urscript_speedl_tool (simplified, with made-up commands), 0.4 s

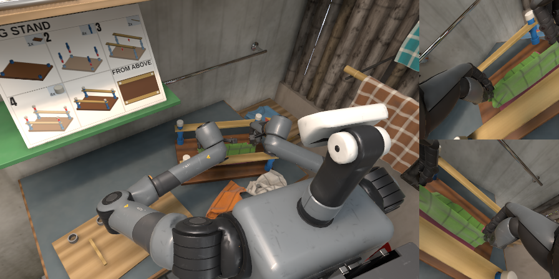R 233 801 788, -1 100 6, -22 -6 97, 0, tips 15 39 122, 24 49 125, 6 49 124, -13 48 121. L 43 803 747, 0 100 6, 10 6 -99, 0, tips 17 -47 122, 25 -59 124, 6 -55 125, -13 -51 121. Base. Camera 1730, 5 71 70, 100 -7 0

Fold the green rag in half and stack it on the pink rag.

right: speedl(in_tool([-0.002, -0.008, 0.017, 0.09, 0.02, 0.00]), a=5)
right: rq_move(255)
right: set_thumb([0.000, 0.000, 0.000])
right: set_index([0.000, 0.000, 0.000])
right: set_middle([0.000, 0.000, 0.000])
right: set_ring([0.000, 0.000, 0.000])
left: speedl(in_tool([0.001, 0.008, 0.017, -0.09, 0.00, 0.00]), a=5)
left: rq_move(254)
left: set_thumb([0.000, 0.000, 0.000])
left: set_index([0.000, 0.000, 0.000])
left: set_middle([0.000, 0.000, 0.000])
left: set_ring([0.000, 0.000, 0.000])
set_base([0.000, 0.000, 0.000])
